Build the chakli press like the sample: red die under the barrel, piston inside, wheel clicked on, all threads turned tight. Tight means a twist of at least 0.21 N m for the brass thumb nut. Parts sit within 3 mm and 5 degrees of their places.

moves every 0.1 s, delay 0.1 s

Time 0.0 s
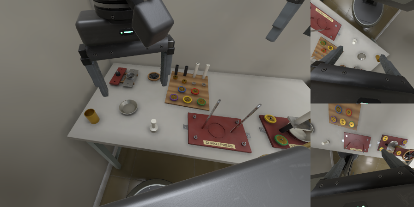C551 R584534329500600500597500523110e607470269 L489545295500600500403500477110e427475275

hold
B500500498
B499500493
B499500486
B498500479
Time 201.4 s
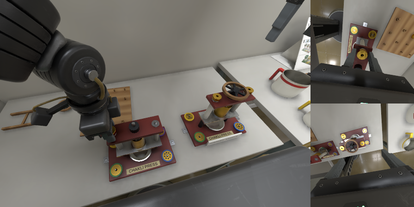C551 R584535329500600500597500523110e607471269 L468581288500600500481500598034e408490287

L500500500500560500500
L500500500500561500500
L500500500499561500500e499501501
L500500500500560500500
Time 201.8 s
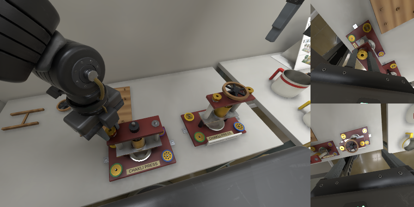C551 R584535329500600500597500523110e607471269 L468581288500600501562500578029e408491288

L500500500500560500500
L500500500500561500500e500502501
L500500500500561500500
L500500500500560500500
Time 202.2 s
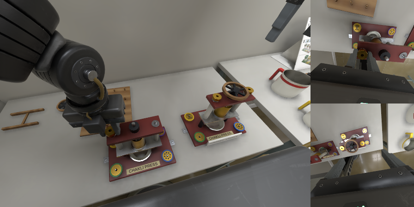C551 R584535329500600500597500523110e607471269 L468581288500600500599500511029e408491288

L500500500500560500500e500501501
L500500500500560500500
L500500500500560500500
L500500500500561500500e500501501
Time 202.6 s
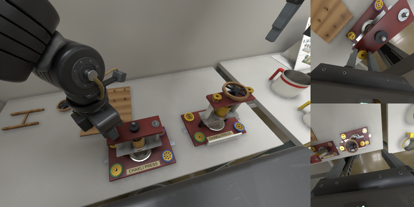C551 R584535329500600500597500523110e607471269 L468581288500600500571500430029e408492289

L500500500500561500500
L500500500500560500500
L500500500500560500500e500501501
L500500500500561500500
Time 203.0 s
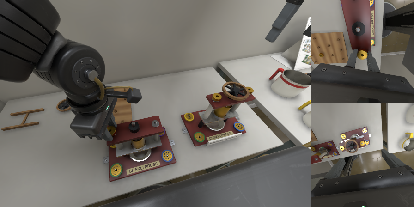C551 R584535329500600500597500523110e607471269 L467581288500600500478500402029e407493290

L500500500500561500500
L500500500500560500500e499501501
L500500500500560500500
L500500500500561500500
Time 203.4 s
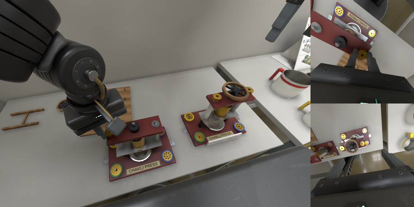C551 R584535329500600500597500523110e607471269 L468581288500600500410500456029e408494290

L500500500500557500500e499501500
L500500500500536500500
hold
hold
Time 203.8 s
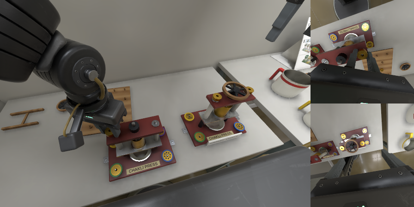C551 R584534329500600500597500523110e607471269 L468581288500600500405500530029e407494290

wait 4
L500501500
hold
hold
L500501500500476500510
L500501500500452500508
